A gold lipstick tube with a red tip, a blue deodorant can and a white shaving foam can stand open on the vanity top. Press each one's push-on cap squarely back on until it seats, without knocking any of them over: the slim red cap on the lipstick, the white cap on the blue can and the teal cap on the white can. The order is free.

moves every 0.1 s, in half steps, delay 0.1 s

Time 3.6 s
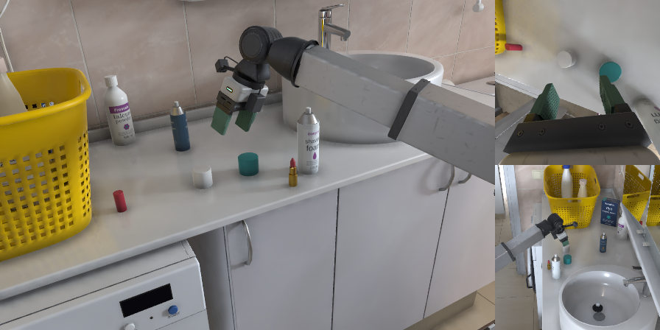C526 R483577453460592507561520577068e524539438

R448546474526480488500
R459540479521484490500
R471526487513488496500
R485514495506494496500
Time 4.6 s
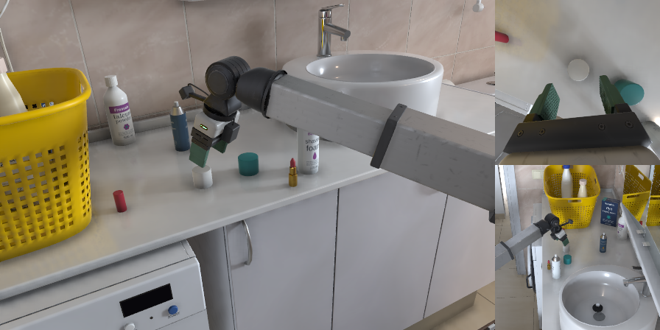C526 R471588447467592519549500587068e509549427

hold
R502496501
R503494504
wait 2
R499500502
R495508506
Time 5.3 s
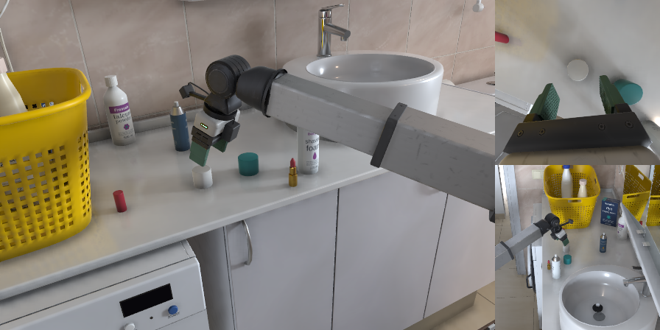C526 R471587448466592519549500587068e509549427

R490520511
R483536516
R479548519
R478552516
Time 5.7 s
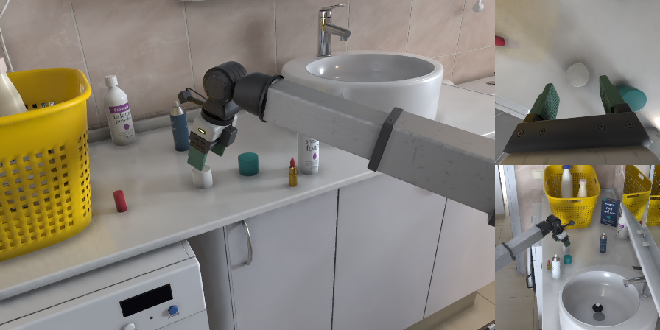C526 R470591449466592519549500587068e507553429

R482548513
R488538510
R492526507
R496512504
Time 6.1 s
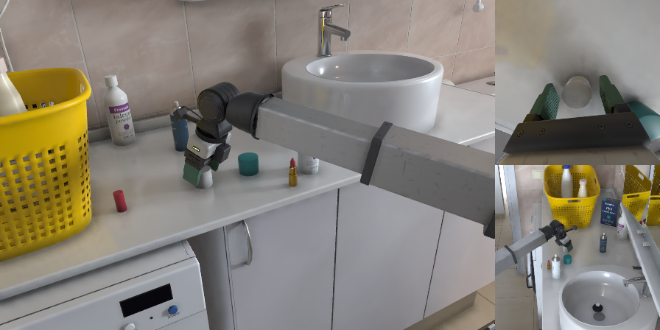C526 R465602452467592519549500587068e503562431

R499504502
R501500503
R502498501499500502460
R502498501499500502460
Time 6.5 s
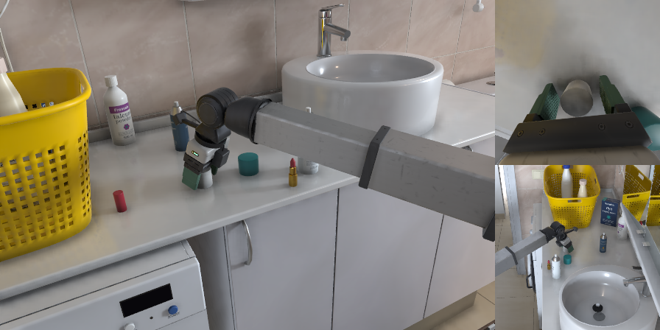C526 R464604452466592519549500587068e502564431

R502498501500500500460
R501498503500500500460
R502498501500500500490
R502498501500500500490
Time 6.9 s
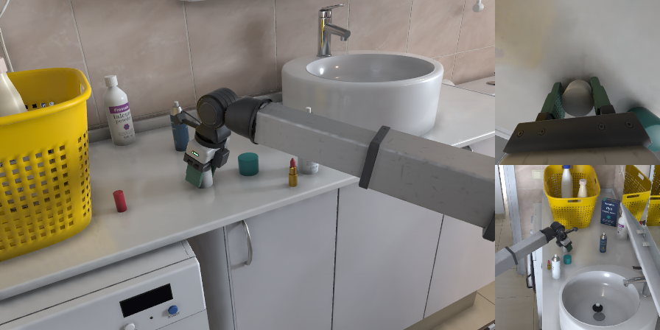C526 R464604453466592519549500587043e503564432

R502498501500500500490
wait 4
R503486508
R504472520
R498452539500502500500
R490438555500504500500
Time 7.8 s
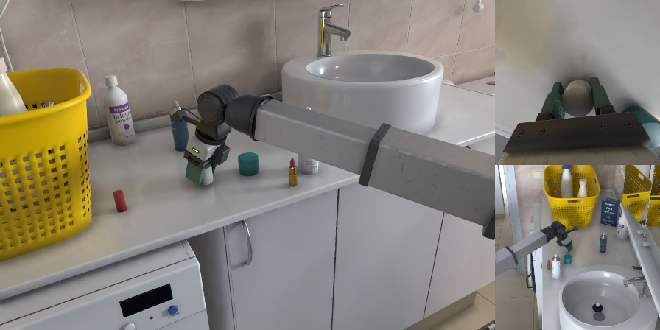C526 R464602454466592519549500587043e503562433

R481428569500506500500
R476426575500506500500
R472426578500506500500
R471430580500506500490
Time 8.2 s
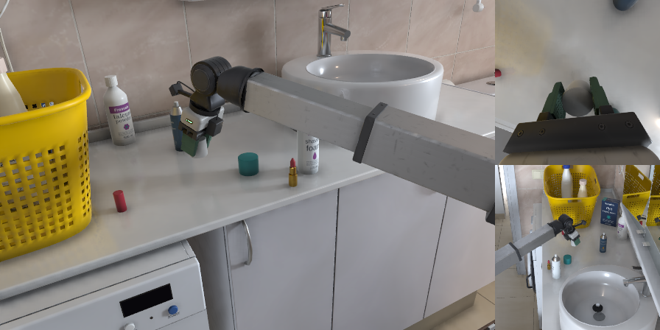C526 R461589467467592520552500585041e498550445

R468432580500506500490
R467434584500506500490
R465438588500508500500
R465444588
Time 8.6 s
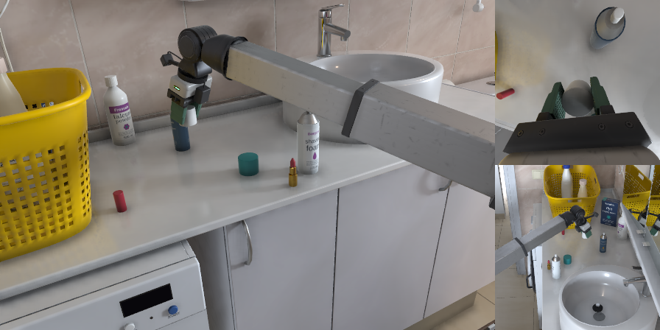C526 R454575483468592521555500583042e490537460

R462454584502506501500
R467468580502506501500
R474488565
R482502549500502500500
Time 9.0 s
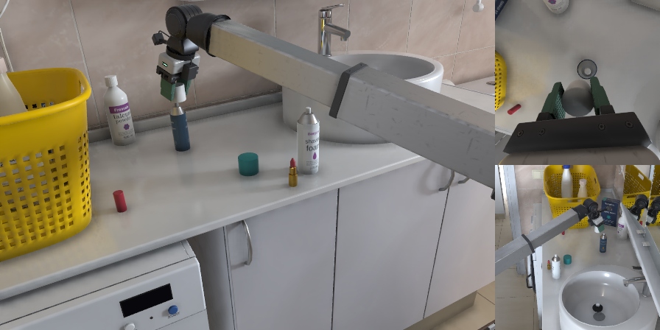C526 R446566500469592523559500581042e481528476

R489508526
R496506512
hold
hold
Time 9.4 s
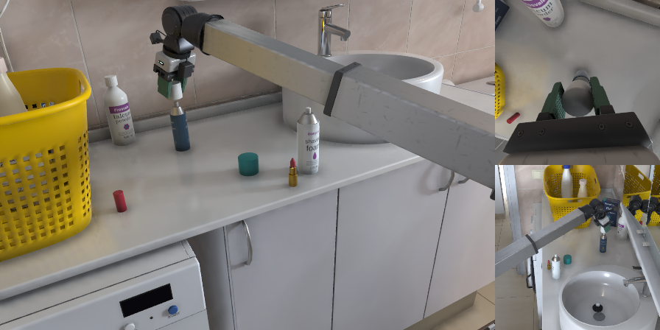C526 R443567507469592523560500580042e478529482

R502496501
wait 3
R504502502
R505508503
R505516503
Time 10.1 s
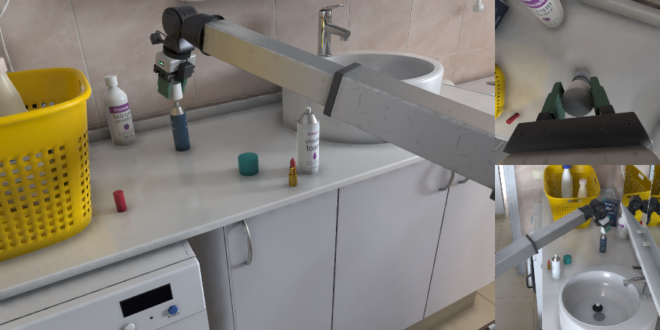C526 R443567507469592523560500580042e478530482

R504522500
R502524501
R502522501
R502518501
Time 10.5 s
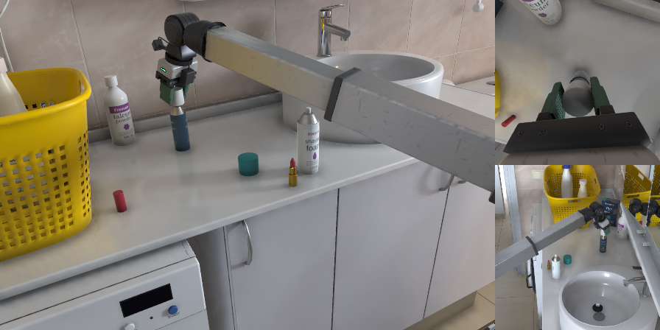C526 R443572507469592523560500580042e478534482

R502514501
R502510501
R502510501
R502510501
